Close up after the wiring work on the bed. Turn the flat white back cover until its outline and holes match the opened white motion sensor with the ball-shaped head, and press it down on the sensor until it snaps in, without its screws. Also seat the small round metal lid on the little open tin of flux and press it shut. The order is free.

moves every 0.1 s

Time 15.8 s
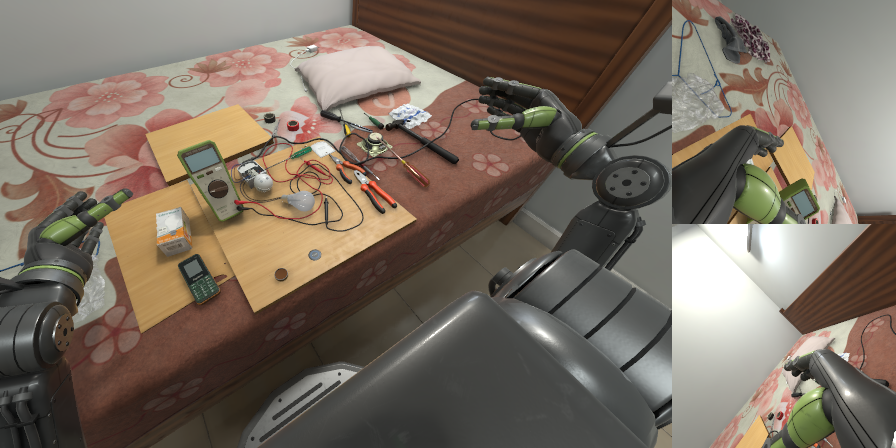C552 R561557358410506543542491590096t515488623i521606624m504606625r487607622l472604602e574621280 L408575324527500596591466475096t515512623i521394624m504394625r487393622l472396602e419623219

R499499500 L499500500
Rm500498500
Ri498500500m500481499r500489501l500498501
Ri496500500m500456485r500458494l502476507
Ri495500500m502444462r502436467l506446496
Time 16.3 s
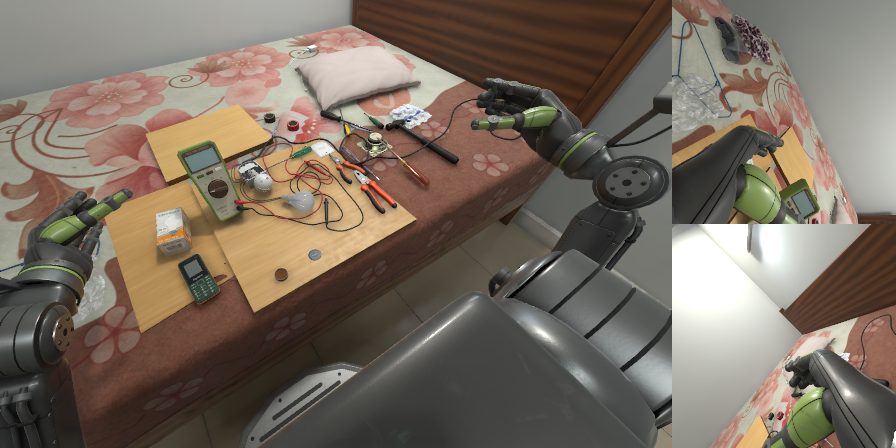C552 R561557358410506543542491590086t515488623i518605624m504573618r487578620l473590608e574621280 L408575324527500596591466475096t515512623i521394624m504394625r487393622l472396602e419623219

Rm502458456r503448447l507438468
Ri498500500m502481468r502475456l504462454
Rr501496479l502488462
Rm500499494r500500495l500500484
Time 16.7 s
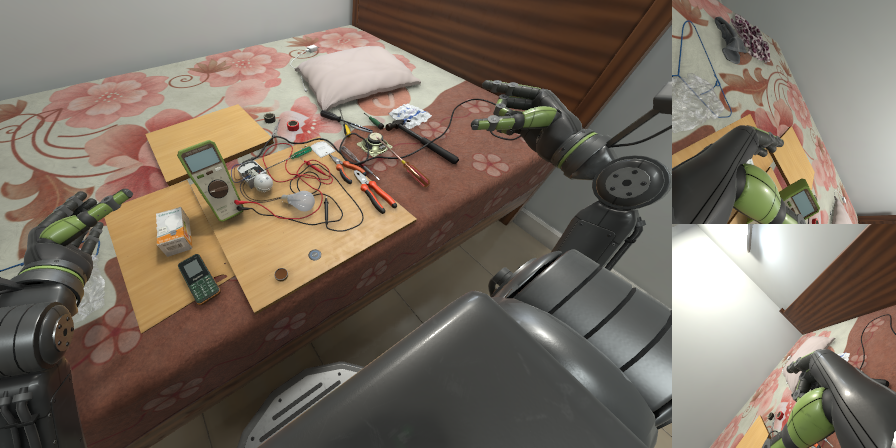C552 R561557358410506543542491590071t515488623i516605624m506543578r490539571l478539563e574621280 L408575324527500596591466475096t515512623i521394624m504394625r487393622l472396602e419623219

Rm500500495r500501495l501500494
R498499500500500499500
R495499501501499497500
R491498502504498492500
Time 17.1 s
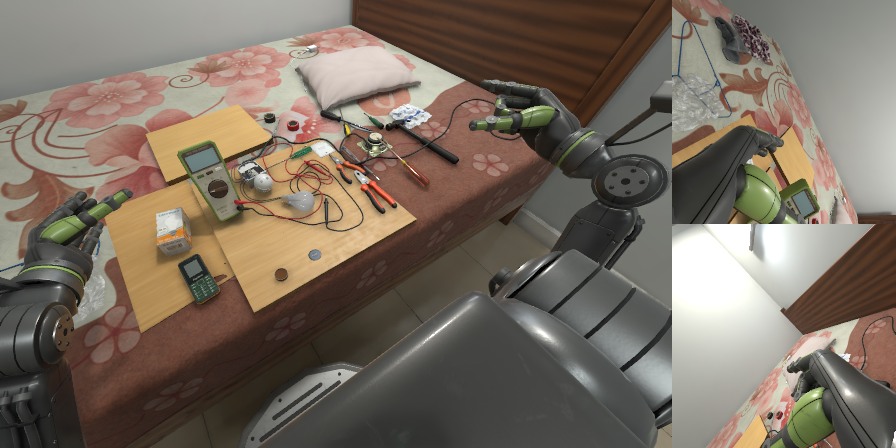C552 R560557358410508542541489590072t515488623i516605624m506543574r490540567l479539559e575621280 L408575324527500596591466475096t515512623i521394624m504394625r487393622l472396602e419623219

R486497504506496487500e511495502
R481497505508495483500e516491503
R476498505511493479500e517490504
R471500505513492474500e519487505
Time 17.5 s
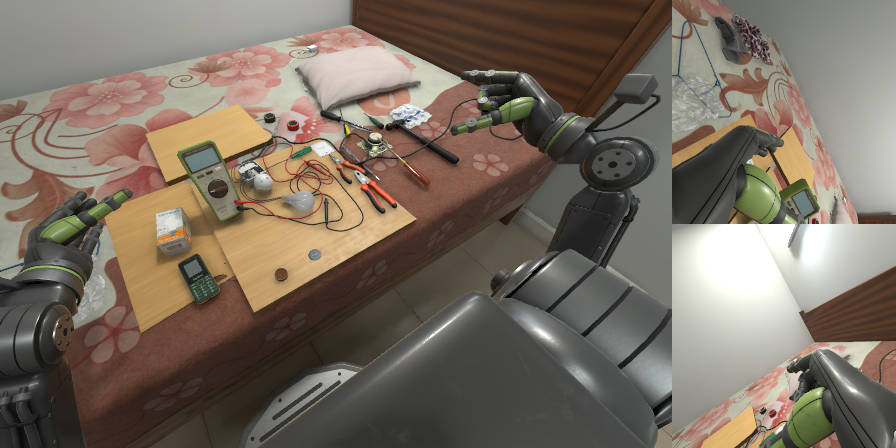C552 R552557360411528537526466590072t515488623i516605624m506543574r490540567l479539559e580618282 L408575324527500596591466475096t515512623i521394624m504394625r487393622l472396602e419623219

R466503505515490471500e522484506
R463506504517488469500e523482508
R462511503519486467500e524480509
R461516502521485466500e524477509
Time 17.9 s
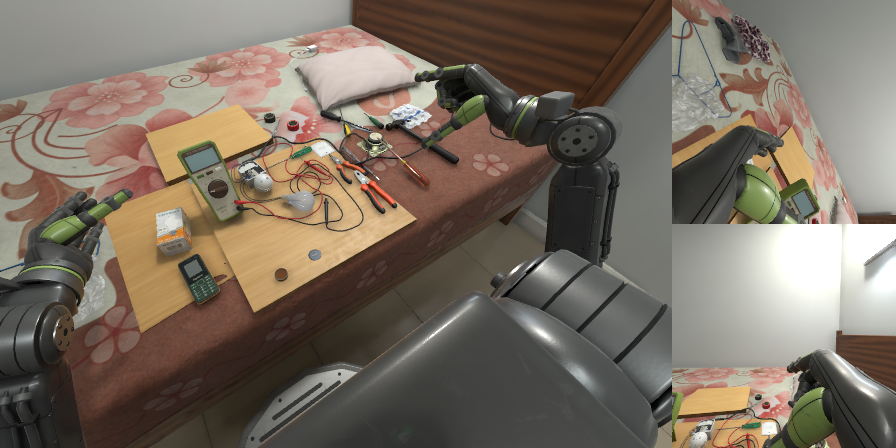C552 R537562362426559533486440579072t515488623i516605624m506543574r490540567l479539559e591610285 L408575324527500596591466475096t515512623i521394624m504394625r487393622l472396602e419623219

R460521500522483465500e524474509
R462526498522481465500e522472511
R464530496523479467500e520472511
R467533494523478469500e519471511
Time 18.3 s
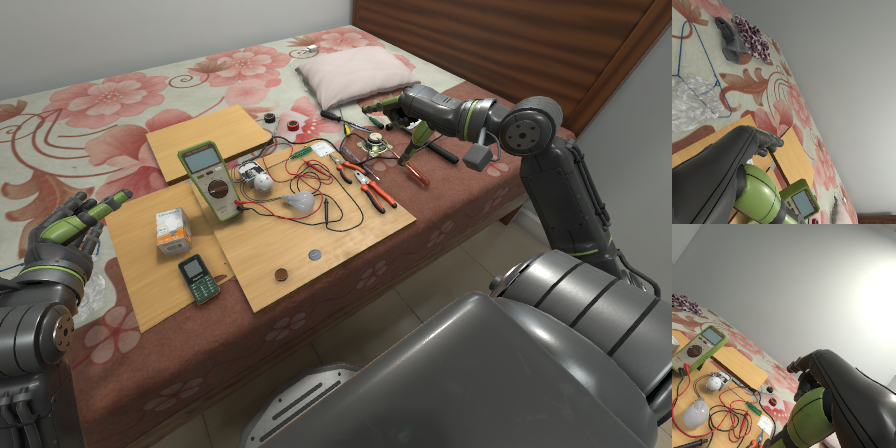C552 R522575362453579539435439545072t515488623i516605624m506543574r490540567l479539559e600598289 L408575324527500596591466475096t515512623i521394624m504394625r487393622l472396602e419623219

R471536491522477470500e517470512
R475537490521477472500e513471513
R479537488519477475500e511472512
R484536487518477478500e509473511
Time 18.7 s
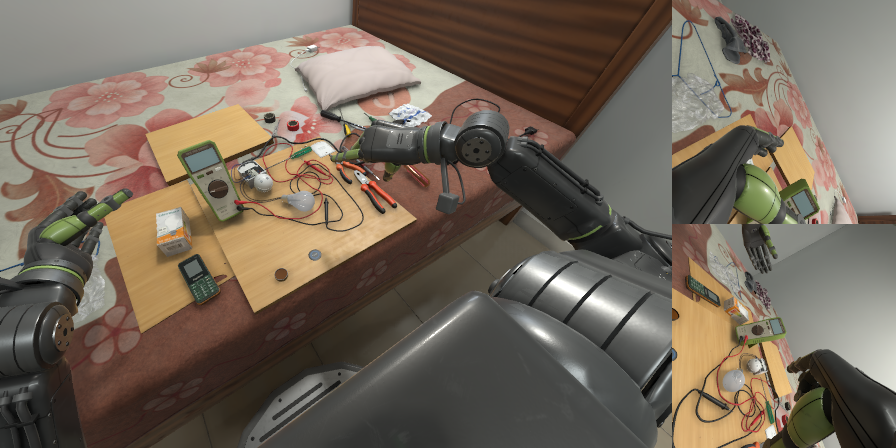C552 R512592357471581550406465502072t515488623i516605624m506543574r490540567l479539559e607585295 L408575324527500596591466475096t515512623i521394624m504394625r487393622l472396602e419623219

R488534487516478481500e507476510
R491531487513480484500e505478510
R494527488511482487500e503480509
R496522489509485489500e502485507
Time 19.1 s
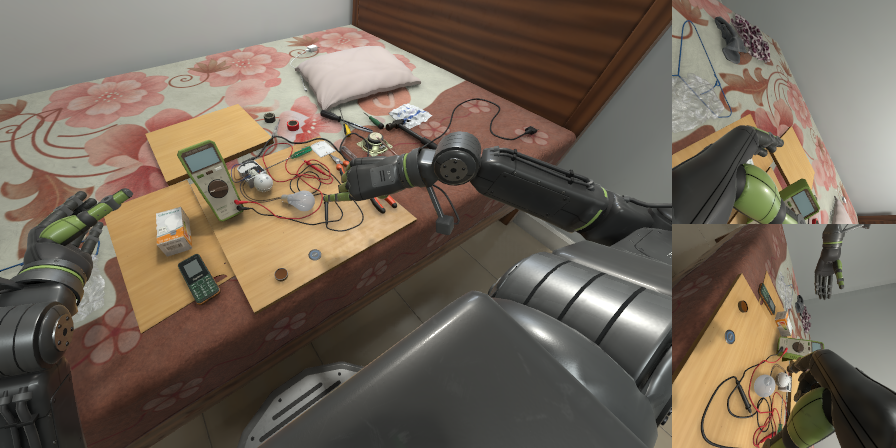C552 R509605352474577558405490470072t515488623i516605624m506543574r490540567l479539559e609575299 L408575324527500596591466475096t515512623i521394624m504394625r487393622l472396602e419623219

R498517491507488492500e500488506
R499512494505491494500
R499508496503495496500
hold
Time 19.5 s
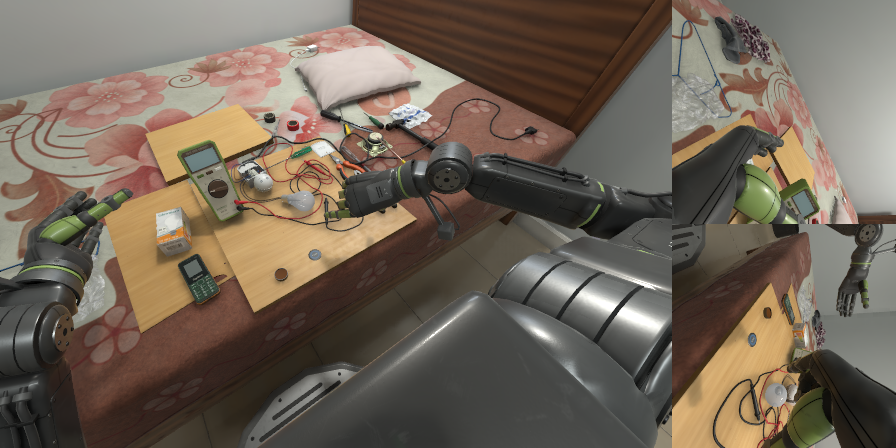C552 R508609350473575560409500459072t515488623i516605624m506543574r490540567l479539559e609571301 L408575324527500596591466475096t515512623i521394624m504394625r487393622l472396602e419623219

hold
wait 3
R499498500
hold
hold
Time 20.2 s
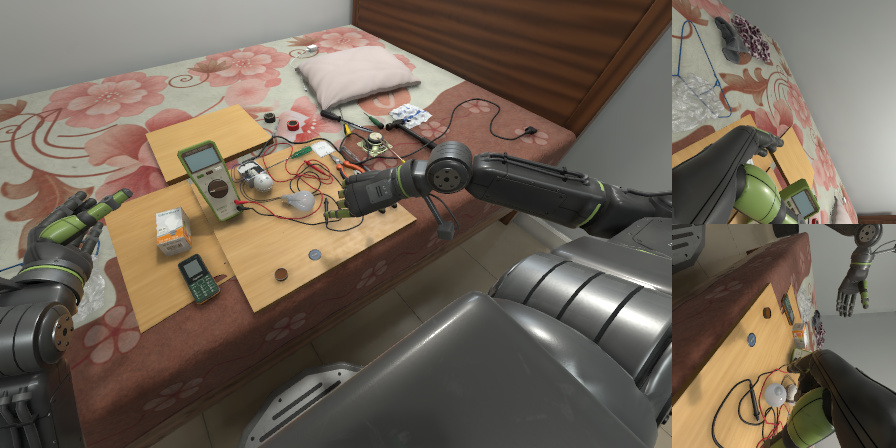C552 R508609350473575560409500459072t515488623i516605624m506543574r490540567l479539559e609571302 L408575324527500596591466475096t515512623i521394624m504394625r487393622l472396602e419623219

hold
R492504495499500499500t500509501i500491501
R485508490498501499500t500512501i500489501
R482510488498502499500t500513501i500487501e489501515
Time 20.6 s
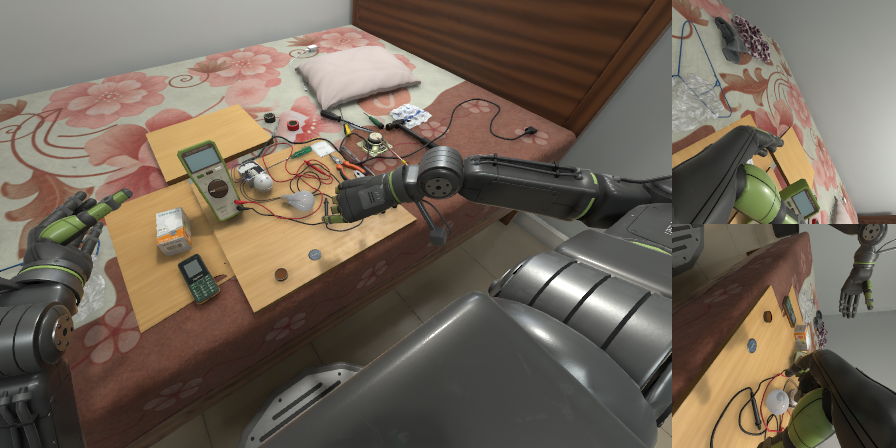C552 R504612347475577559408500460057t515497624i516596625m506543574r490540567l479539559e608567305 L407575324527500596591466475096t515512623i521394624m504394625r487393622l472396602e419623219

R480511487497502499500t500510497i499487491e486530507
R477512486497502499500t500511491i500486486
R474515483497502499500t501513483i501488483
R471517481497503499500t500510485i501491490
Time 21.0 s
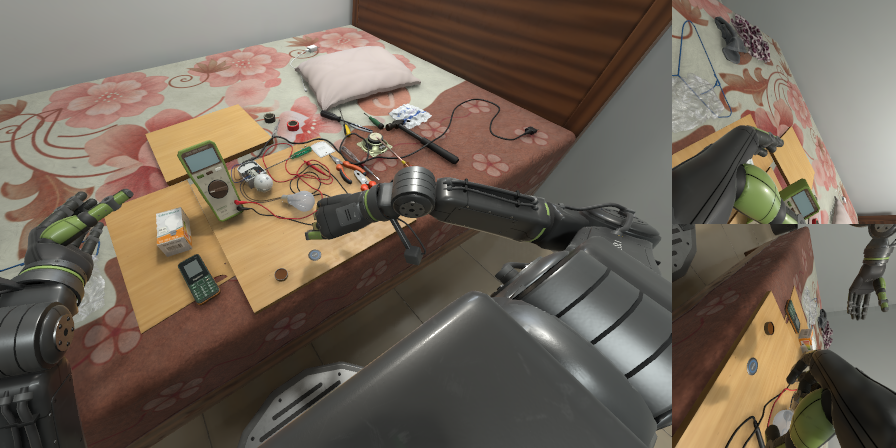C552 R494618341478580556407500463033t516513613i516578610m506543574r490540567l479539559e600584308 L408575324527500596591466475096t515512623i521394624m504394625r487393622l472396602e419623219

R473519483497502499500t500509490i500497496
R479521487497502499500t500504496i500497499
R488520492t500503499
R495516496t500504499i501493498m500500499r500501498l500500499
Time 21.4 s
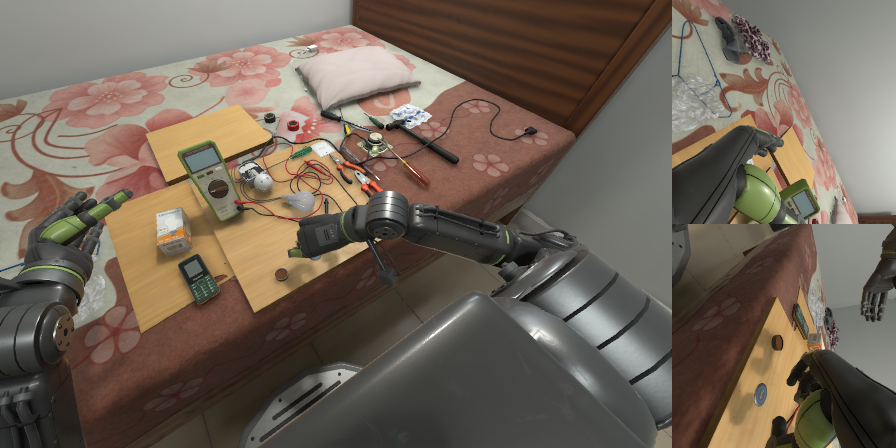C552 R486627336480582554406500466025t516519606i516574607m506543574r490540566l479539559e590598306 L408575324527500596591466475096t515512623i521394624m504394625r487393622l472396602e419623219

R499509498t500501500i500499500m500500501r500500499l500500501
R499503500t501504499i501496499m500500499r500500499l500501500
Rt500499501i499503501m500500501r500500501l500500501
R500499500
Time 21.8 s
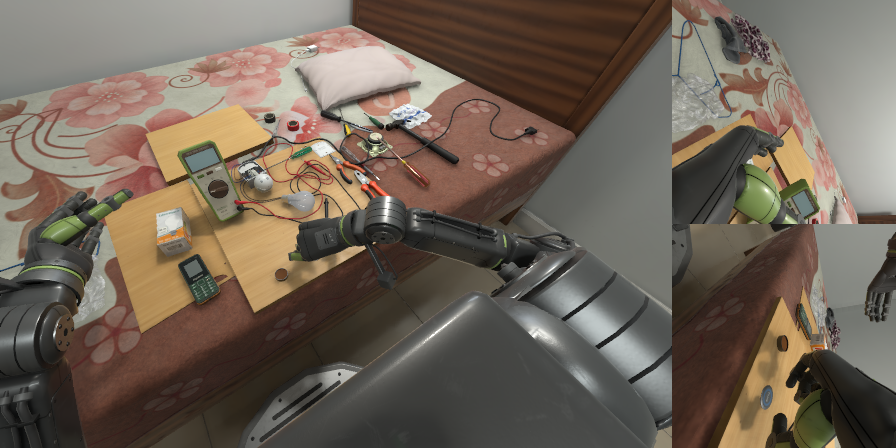C552 R486629336480582554406500465021t516521606i517572607m506543574r490540566l479539560e590599305 L408575324527500596591466475096t515512623i521394624m504394625r487393622l472396602e419623219

hold
R500501500500499500500t500499500i500501500
R500504500
R500506500
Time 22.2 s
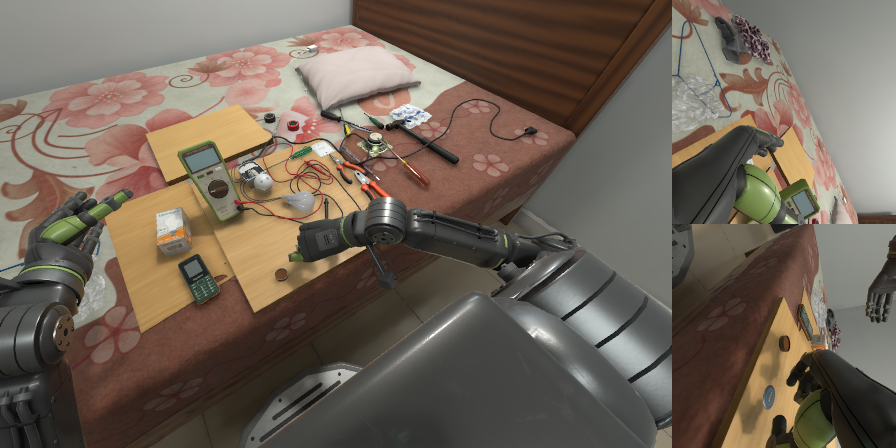C552 R486630336480582554406500465024t516520606i516574607m506543575r490540566l479539560e590599305 L408575324527500596591466475096t515512623i521394624m504394625r487393622l472396602e419623219

R500505500500500501500
R499504500
R500504500
R500503500
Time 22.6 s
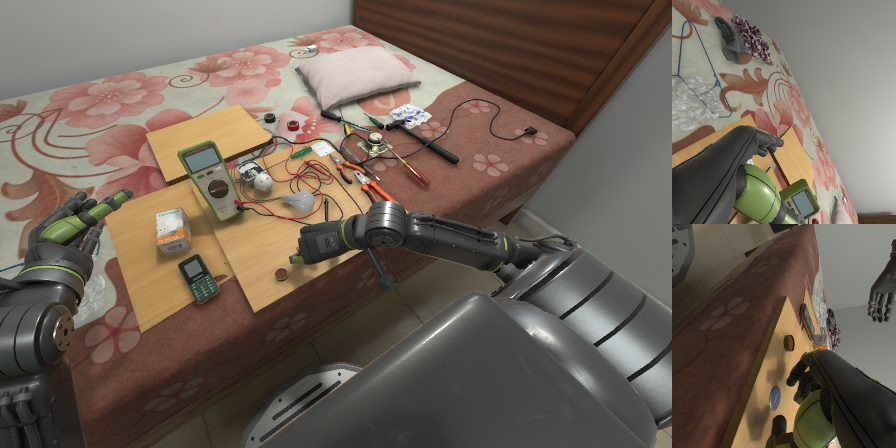C552 R486632336479582554406499465024t516520606i517574607m506543575r490540566l479539560e591600304 L408575324527500596591466475096t515512623i521394624m504394625r487393622l472396602e419623219

R500503500500499500500
R499504500
R499504500
R499503500
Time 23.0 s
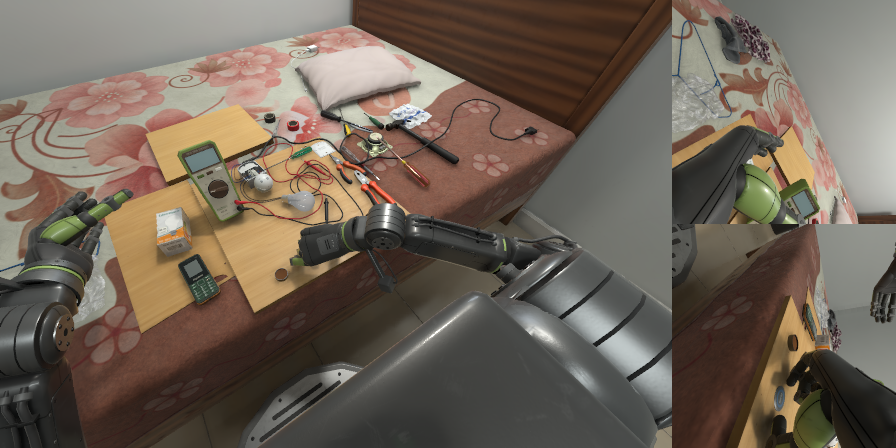C552 R486634336478582553407499464024t516520606i517574607m506543575r490540566l479539560e591600304 L408575324527500596591466475096t515512623i521394624m504394625r487393622l472396602e419623219

R500503500
R500504499
R500499500
hold
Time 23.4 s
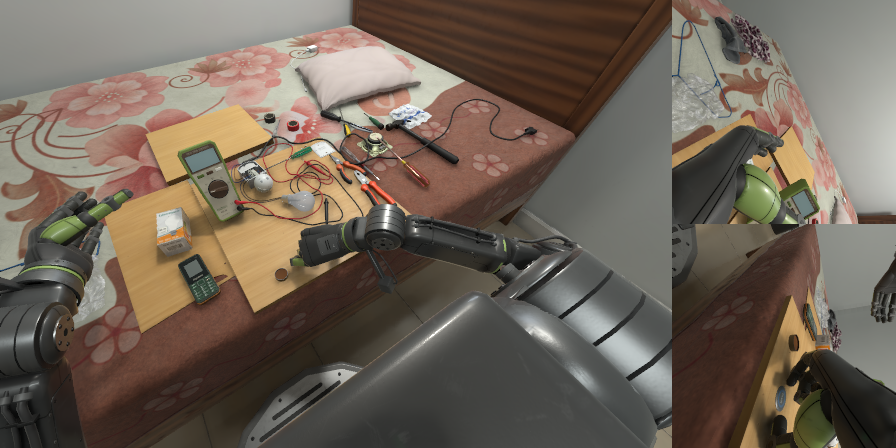C552 R486634336478582553407499464024t516520606i516574607m506543575r490540566l479539560e591600304 L408575324527500596591466475096t515512623i521394624m504394625r487393622l472396602e419623219

Rt501500500
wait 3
R499500499t501504500i501496500
R499501499
Ri500495500
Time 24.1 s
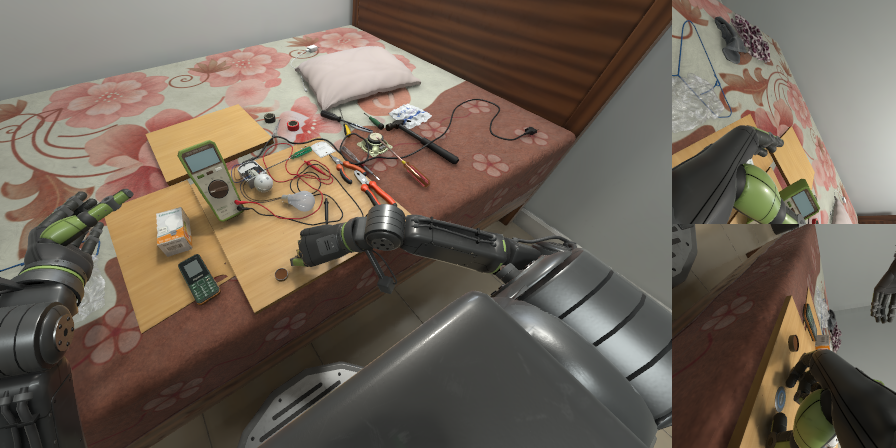C552 R486634336478582553407499464019t517523606i517571607m506543575r490540566l479539560e591600303 L408575324527500596591466475096t515512623i521394624m504394625r487393622l472396602e419623219

R500501500t500503500i500495500
hold
Rt501502500i501496500
Rt501502500i501496500
Rt501503501i501496501
